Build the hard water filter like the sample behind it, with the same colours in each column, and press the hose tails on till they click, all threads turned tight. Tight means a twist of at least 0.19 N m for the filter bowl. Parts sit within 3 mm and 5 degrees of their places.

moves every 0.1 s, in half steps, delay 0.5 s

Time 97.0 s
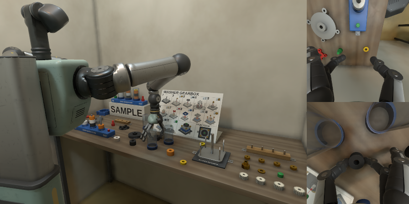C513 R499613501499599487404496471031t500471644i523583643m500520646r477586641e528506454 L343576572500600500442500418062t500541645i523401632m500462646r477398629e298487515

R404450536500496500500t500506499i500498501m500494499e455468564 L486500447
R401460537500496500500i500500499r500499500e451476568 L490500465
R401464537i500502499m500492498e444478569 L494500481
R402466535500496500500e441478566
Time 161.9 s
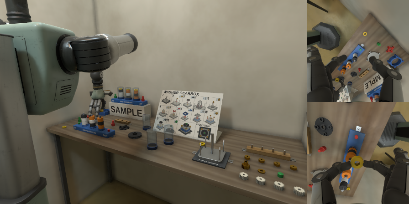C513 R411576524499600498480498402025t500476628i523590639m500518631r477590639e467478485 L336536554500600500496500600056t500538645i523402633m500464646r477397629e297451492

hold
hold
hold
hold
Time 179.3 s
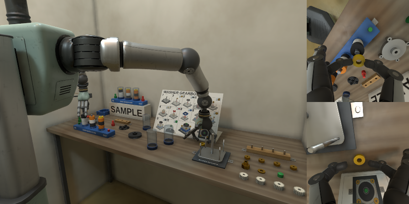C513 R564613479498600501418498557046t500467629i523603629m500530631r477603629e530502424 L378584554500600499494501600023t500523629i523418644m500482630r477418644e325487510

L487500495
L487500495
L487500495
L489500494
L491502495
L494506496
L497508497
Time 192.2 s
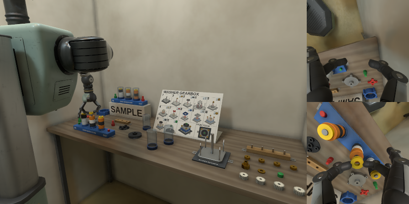C513 R390585543498600500405498468023t500477629i523577645m500518630r477579645e436489488 L315576556500600500440500580048t500534629i523399631m500468631r477400631e282482495

R502506495
R503506497500500500500
R503506497
R500506496
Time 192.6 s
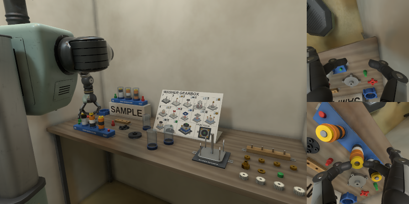C513 R390586543498600500405498468023t500477629i523577645m500518630r477579645e436490488 L315576556500600500440500580048t500534629i523399631m500468631r477400631e282482495

hold
R503498497
hold
R503498497
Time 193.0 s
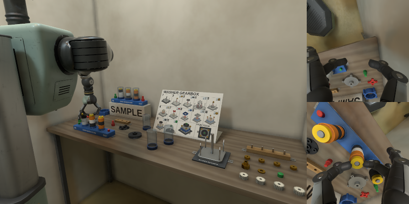C513 R390588543498600500405498468023t500477629i523577645m500518630r477579645e435491488 L315576556500600500440500580048t500534629i523399631m500468631r477400631e282482495

hold
hold
hold
Rt500504499m500493498
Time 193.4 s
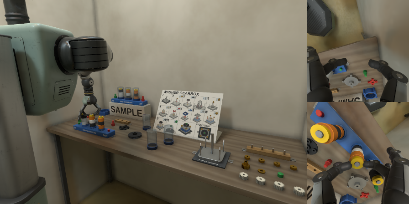C513 R390589543498600500405498468023t500477628i523577645m500518630r477579645e435491488 L315576556500600500440500580048t500534629i523399631m500468631r477400631e282482495

Rt500497506m500500504r500499500
Rt500480516i500499501m500521516r500497501
Rt500461518i500497501m500539517r500496501
Rt500453513m500549513r500496501
Rt500462506i500498501m500535503
hold
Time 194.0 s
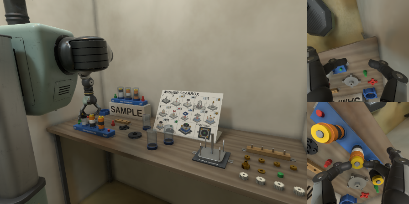C513 R390589543498600500405498468023t500477629i523577645m500518630r477579645e435491488 L315576556500600500440500580048t500534629i523399631m500468631r477400631e282482495

Rt500491498m500509498
Rt500493498m500506498
R501490493t500500499i500497500m500501499r500497500
R506470493500498500500t500505499i500494500m500495499r500494500
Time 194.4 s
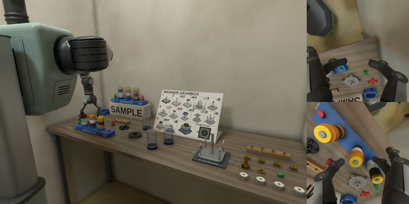C513 R390589542498600500405498468086t500448647i523575646m500552649r477575646e435491488 L315576556500600500440500580048t500534629i523399631m500468631r477400631e282483495

R519454488500494500500t500510499i500491500m500491500r500491500
R546458470500482500500t500510499i500490500m500490500r500490500
R571474453500470500500t500509500i500490500m500490500r500490500
R585484445497462499500t500507500i500490500m500489500r500490500
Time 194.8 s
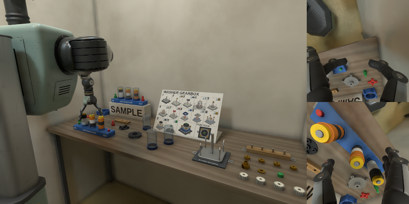C513 R390589543498600500405498468126t500428646i523575646m500572647r477574646e435491488 L315576556500600500440500580048t500534629i523399631m500468631r477400631e282482495

R583492444497462499500t500506500i500489500m500495500r500490500
R581496444500464500500t500505500i500495500m500495500r500495500e585474481
R581498444498464501500t500506500i500496500m500496500r500496500
R583498444497462499500t500498500i500499500m500497500
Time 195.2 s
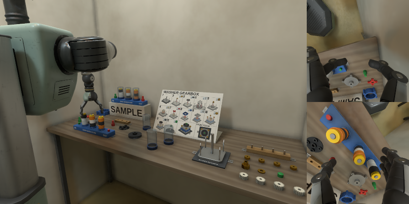C513 R394582540498600500408498462110t500436645i523565647m500564647r477564647e443485488 L314577556500600500440501580048t500534629i523399631m500468631r477400631e282482495

R583498444497462499500t500502500i500496500m500495500r500495500
R583498445500464500500t500499500i500499500m500499500r500499500
R585498445500464500500t500504499i500499500e572480459
R584498443498462501500t500504500i500498500m500499500r500499500
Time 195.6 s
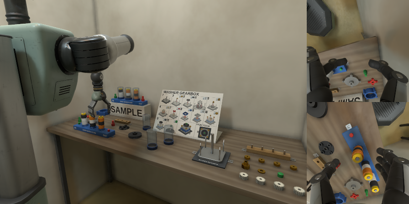C513 R412580528499600500422499437094t500443645i523553647m500555647r477553647e466478485 L315576556500600500440500580048t500534629i523399631m500468631r477400631e282482495

R581496444497462499500t500502500i500501500m500501500r500501500
R583496444497462499500t500501500i500501500
R583498444498464501500i500501500
R584498443500462500500e571514438
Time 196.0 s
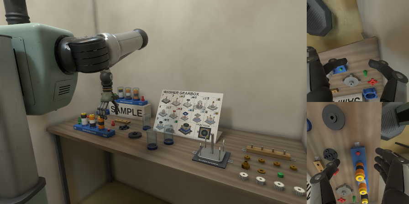C513 R430579516499600499444499417088t500444645i523551647m500550647r477550647e484474477 L315576556500600500440500580048t500534629i523399631m500468631r477400631e282482495

R583498445500462500500
R584498443497462499500
R583498444497462499500e560524425
R581498444498464501500
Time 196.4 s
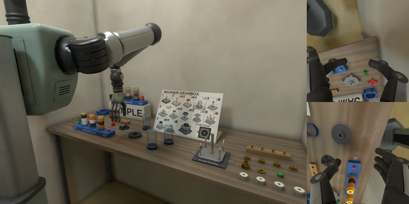C513 R448579504500600499470499405086t500447645i523551647m500551647r477550647e500470466 L315576556500600500440500580048t500534629i523399631m500468631r477400631e282483495

R583500444498464501500
R583504444499462498500
R576510449499464498500
R557520459497470499500
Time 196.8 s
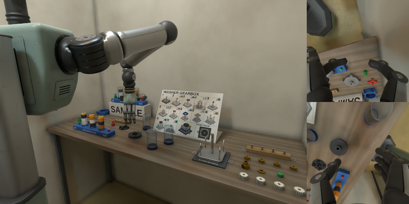C513 R467579492500600499498499400086t500447645i523551647m500551647r477551647e515472450 L315576556500600500440500580048t500534629i523399631m500468631r477400631e282482495

R533524475498478501500
R516516487500488500500
hold
hold
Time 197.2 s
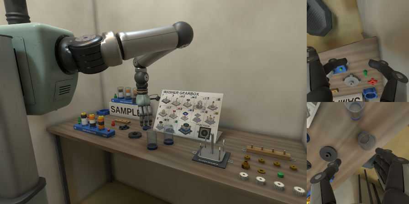C513 R483579482500600498523498403086t500447645i523551647m500551647r477551647e527478430 L315576556500600500440500580048t500534629i523399631m500468631r477400631e282482495

hold
hold
hold
R498498501
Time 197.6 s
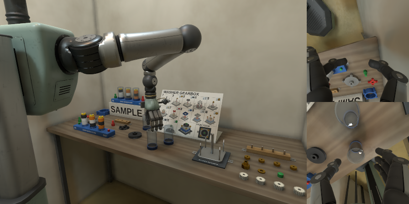C513 R494584475500600498542498409086t500447645i523551647m500551647r477551647e531482421 L315576556500600500440500580048t500534629i523399631m500468631r477400631e282482495

R496498502
hold
hold
hold
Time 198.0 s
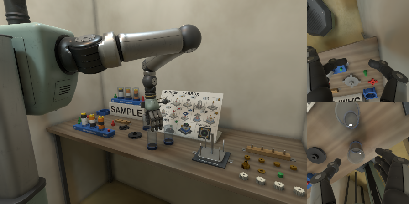C513 R494584475501600498542498409086t500447645i523551647m500551647r477551647e531482421 L315576556500600500440500580048t500534629i523399631m500468631r477400631e282482495

R496508500t500502500i500498500m500498500r500498500
R492520501t500506500i500495500m500495500r500495500e495514519
R492530501t500509500i500491500m500491500r500491500e497526519
R496534500t500511500i500489500m500489500r500489500
R499530498500500500500i500489500m500488500r500488500
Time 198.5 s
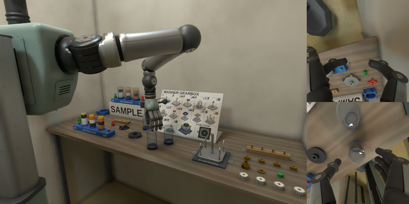C513 R494584475501600498542498409086t500447645i523551647m500551647r477551647e531482421 L315576556500600500440500580048t500534629i523399631m500468631r477400631e282482495

R498522496t500506500i500489500m500488500r500488500
Rt500505500i500488500m500488500r500488500e500512504
Rt500507500i500495500m500495500r500495500
Rt500509500i500495500m500495500r500495500
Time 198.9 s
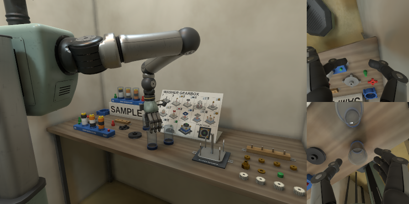C513 R493588476501600498542498409077t500452645i523547647m500547647r477546647e530485424 L315576556500600500440500580048t500534629i523399631m500468631r477400631e282483495

Rt500507499i500496499m500496499r500496499
Rt500523494i500487497m500485497r500487497
Rt500537485i500480494m500476493r500480494
R499494498t500541481i500479493m500471490r500480493
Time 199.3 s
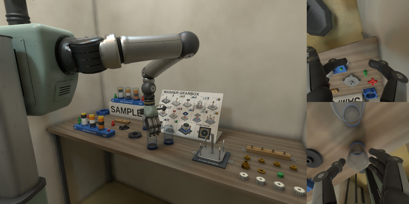C513 R492593476501600498542497409056t500460645i523534647m500533647r477533647e530488425 L315576556500600500440500580048t500534629i523399631m500468631r477400631e282483495

R494472502500498500500t500540482i500478493m500468490r500483495
R482450510500494500500t500536485i500479494m500469491r500484496
R455444528500482500500t500534487i500480494m500470491r500486496
R430446545500472500500t500532488i500481495
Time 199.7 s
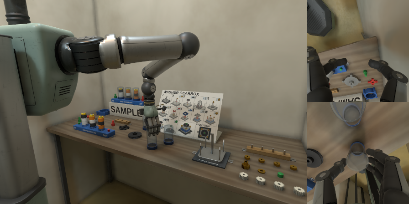C513 R492593476501600498542498409049t500465645i523527646m500532647r477526646e530488425 L315576556500600500440500580048t500534629i523399631m500468631r477400631e282483495

R418456554500468500500t500531489i500482495m500472492r500488496e459462589
R416464557500468500500t500529490i500483495m500473492e448462593
R415466555501468502500t500528491i500484496m500473493r500489497e443468587
R412466554501468502500t500527491m500474493r500490497e441470581
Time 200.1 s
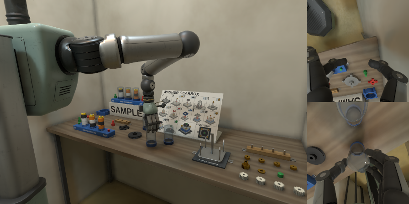C513 R491587477501600498544498410047t500468644i523526646m500533647r477522645e530486425 L315576556500600500440500580048t500534629i523399631m500468631r477400631e282483495

R416466553501468502500i500485496
R418466554500468500500t500526492m500475493
R417468555500468500500i500486496r500491497e419458566
R415466555501468502500e412450559
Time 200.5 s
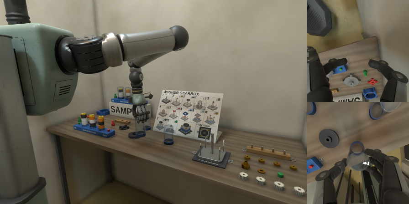C513 R474578488502600498563497423048t500467644i523526646m500533647r477521645e522478443 L315576556500600500440500580048t500534629i523399631m500468631r477400631e282483495

R415466555503468501500
R415466555503466501500
R418466552500466500500
R418468554500468500500
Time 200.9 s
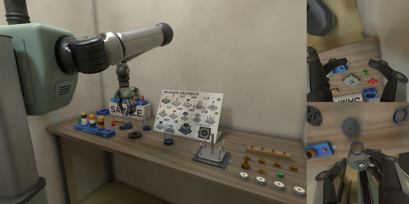C513 R455570500502600498580498441048t500467644i523526646m500532647r477521645e508472459 L315576556500600500440500580048t500534629i523399631m500468631r477400631e282483495

R415470555501468502500
R418474552501468502500
R430486545503472501500
R447498533502478499500
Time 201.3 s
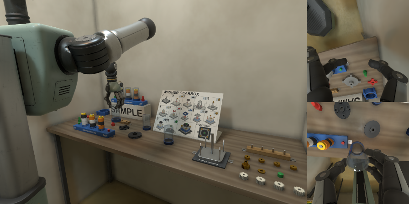C513 R436563513502600499593498463048t500467644i523526646m500532647r477521645e489464471 L315576556500600500440500580048t500534629i523399631m500468631r477400631e282483495

R467506520500484500500
R487510510501488502500
R497510503503488501500
R501510497502490499500
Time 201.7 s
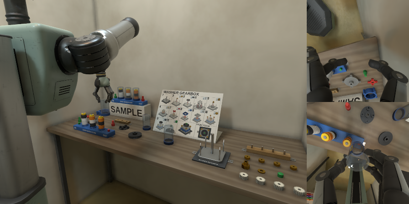C513 R417557525502600499599498487048t500467644i523526646m500532647r477521645e469461479 L315576556500600500440500580048t500534629i523399631m500468631r477400631e282483495

R500510496500490500500
R500510496500490500500
R501510497500490500500
R503510497500490500500
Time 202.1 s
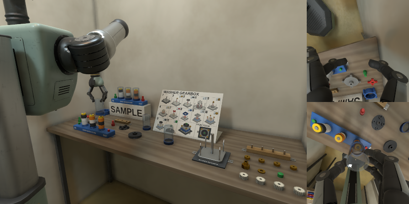C513 R408558531502600500600498501048t500467644i523526646m500532647r477521645e458462482 L314576556500600500440500580048t500534629i523399631m500468631r477400631e282482495

R503510497501490502500
R503510497501490502500
R503510497500488500500
R501510497500488500500
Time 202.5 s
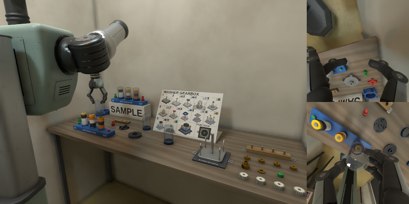C513 R408561531502600500600498509048t500467644i523526646m500532647r477521645e458463482 L315576556500600500440500580048t500534629i523399631m500468631r477400631e282482495

R501514497500484500500
R501520497500478500500
R501526497500476500500
R504528498500474500500
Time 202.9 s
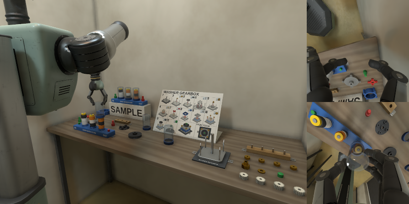C513 R408563531502600501599498516048t500467644i523526646m500532647r477521645e458464483 L315576556500600500440500580048t500534629i523399631m500468631r477400631e282483495

R504528498500474500500
R501526497500474500500
R500526496501472502500
R501526497501474502500
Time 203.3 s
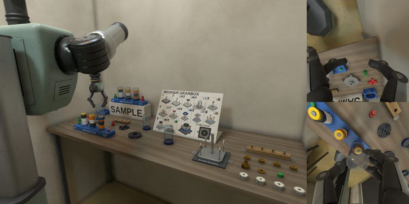C513 R408567531502600501595498530048t500467644i523526646m500532647r477521645e457465483 L315576556500600500440500580048t500534629i523399631m500468631r477400631e282483495

R503524497500478500500
R501518497502482499500
R501508497502488499500
hold
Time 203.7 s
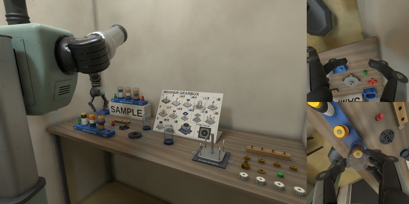C513 R408574532502600501588498548048t500467644i523526646m500532647r477521645e456468484 L315576556500600500440500580048t500534629i523399631m500468631r477400631e282483495

hold
hold
hold
R503498497
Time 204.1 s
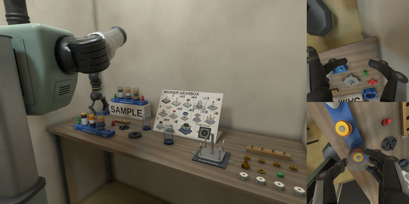C513 R408580532502600501578498563048t500467644i523526646m500532647r477521645e455470485 L315576556500600500440500580048t500534629i523399631m500468631r477400631e282483495

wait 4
Rt500525493
hold
hold
hold
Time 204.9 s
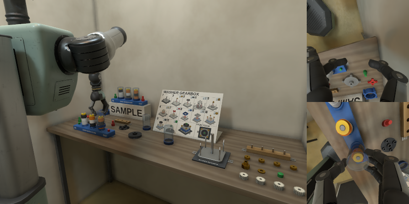C513 R408580531502600502577498564048t500466644i523525646m500532647r477521645e455470485 L315576556500600500440500580048t500534629i523399631m500468631r477400631e282483495

R503500497
R501502493
R501504491
R501506493
R502508495
R501510497
R501510497
R501510497
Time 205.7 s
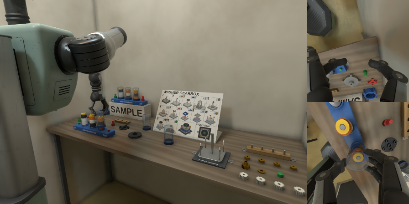C513 R408581531502600502577498564048t500466645i523525646m500532647r477521645e455470485 L315576556500600500440500580048t500534629i523399631m500468631r477400631e282483495

R501498497500500500500
R499498498
hold
R499498498
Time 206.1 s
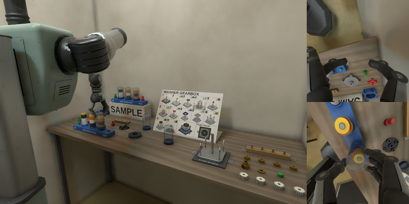C513 R409583530502600501577497564048t500466645i523525646m500532647r477521645e455471485 L315576556500600500440500580048t500534629i523399631m500468631r477400631e282483495

hold
hold
R497498499500510500500
R497500499501544502500
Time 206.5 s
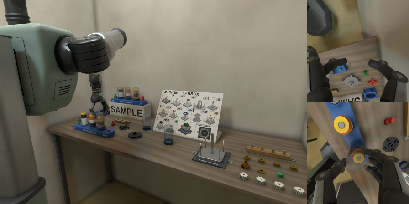C513 R409583530502600501577498564048t500466645i523525646m500532647r477521645e455472485 L315576556500600500440500580048t500534629i523399631m500468631r477400631e282483495

R497500499503574501500
R497500499502586499500
R497502499500588500500
R497502499500592500500
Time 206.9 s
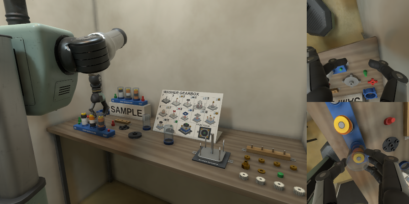C513 R409583530502600501577498563048t500466645i523525646m500532647r477521645e455472485 L315576556500600500440500580048t500534629i523399631m500468631r477400631e282483495

R498500496502590499500
R498500496502588499500
R500502496502588499500
R500502494502590499500
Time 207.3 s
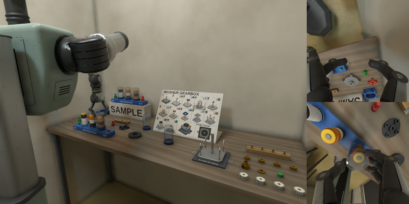C513 R409583530502600500599498515048t500466645i523525646m500532647r477521645e457476486 L315576556500600500440500580048t500534629i523399631m500468631r477400631e282483495

R501502493500590500500
R503500492500590500500
R503502492500590500500
R502502490500590500500t500528492r500492498
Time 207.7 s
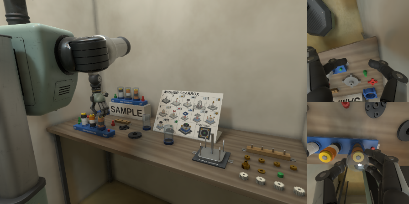C513 R408583530502600499587498450048t500466645i523525646m500532647r477521645e459482487 L315576556500600500440500580048t500534629i523399631m500468631r477400631e282483495

R504502490500588500500
R505502491499590498500
R505502491499590498500
R505502491500588500500
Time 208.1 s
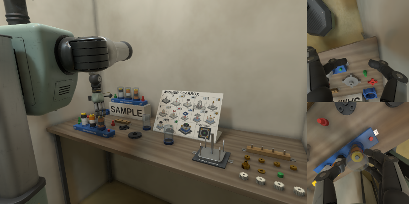C513 R408583530501600498536498407048t500466645i523524646m500531647r477520645e461487487 L314576556500600500440500580048t500534629i523399631m500468631r477400631e282483495

R507502491500590500500
R505502491499590498500
R505502491497590499500i500489497r500494499
R504504490500588500500
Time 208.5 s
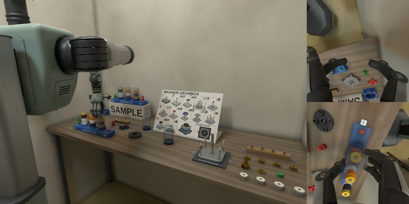C513 R408583531500600498471498404048t500465645i523523646m500530647r477520645e463492487 L314576556500600500440500580048t500534629i523399631m500468631r477400631e282482495

R502504490500588500500
R502502490500588500500
R500502489499588498500t500527492m500478493r500494498
R500502489499588498500
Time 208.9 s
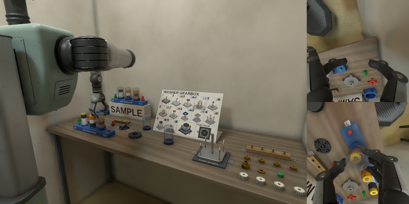C513 R408583531499600499418498443048t500465645i523523646m500530647r477520645e464497487 L315576556500600500440500580048t500534629i523399631m500468631r477400631e281482494

R498502490500588500500
R497502488500588500500
R497502488500588500500
R497502488500590500500t500528492m500477493r500493498
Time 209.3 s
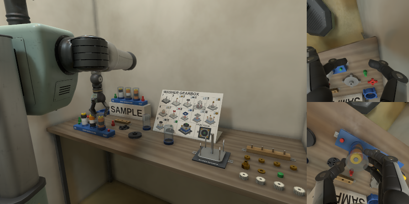C513 R408583532498600501400498507048t500465645i523523646m500531647r477520645e465500486 L315576556500600500440500580048t500534629i523399631m500468631r477400631e282482495

R496502486500588500500
R497502488500588500500
R495502489501582502500
R496502491501552502500
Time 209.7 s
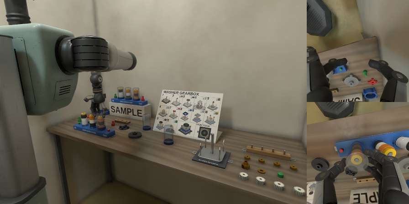C513 R409583532499600502426498567048t500465645i523524646m500531647r477520645e465500486 L315576556500600500440500580048t500534629i523399631m500468631r477400631e282482494

hold
Rt500525493
R494502492
R501498497500500500500
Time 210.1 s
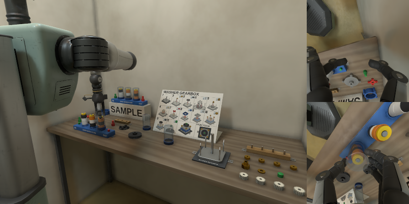C513 R409583531500600502483498599048t500466645i523524646m500532647r477521645e465500486 L315576556500600500440500580048t500534629i523399631m500468631r477400631e281482494

hold
hold
hold
R501498497
hold
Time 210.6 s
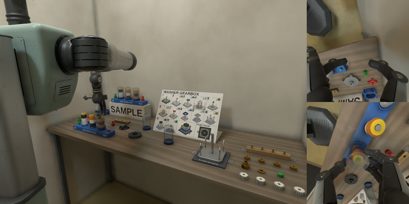C513 R409583531500600503499497600048t500466645i523525646m500532647r477521645e465500486 L315576556500600500440500580048t500534629i523399631m500468631r477400631e282483494

hold
hold
Rt500524494m500477494r500493498
R498500494500498500500t500512498i500494499m500489498r500497499
R496502491t500500499i500500501m500500501r500500501e491494504
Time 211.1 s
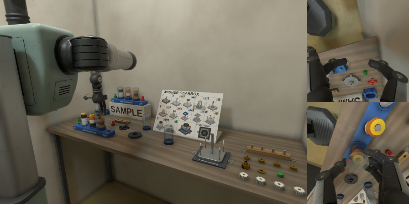C513 R409583531500600502498498600048t500466645i523525646m500532647r477521645e465500486 L315576556500600500440500580048t500534629i523399631m500468631r477400631e282483495

R496502491500498500500t500499500i500501500m500501500r500501500e493490503
R496502491500494500500e493490503
R497502493498490501500t500499500i500500499m500500499r500500499e494490500
R498502494498480501500t500498500i500501500r500501500e492480501
R500502494498448501500t500495500i500505500m500504500r500505500e493456503
R502498495498416501500t500493500i500513500m500507500r500514501
R505498496498400501500t500495500i500511500m500507500r500517500e496466500
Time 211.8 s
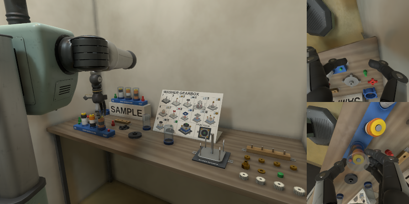C513 R409583531500600503497497600052t500465645i523526647m500534647r477523646e465498486 L315576556500600500440500580048t500534629i523399631m500468631r477400631e282482495

R506498498498398501500t500498500m500503500r500514500
R506496500500400500500m500499500r500505500
R504498500499400503500r500499500e491476499
R504498500498398501500m500498500
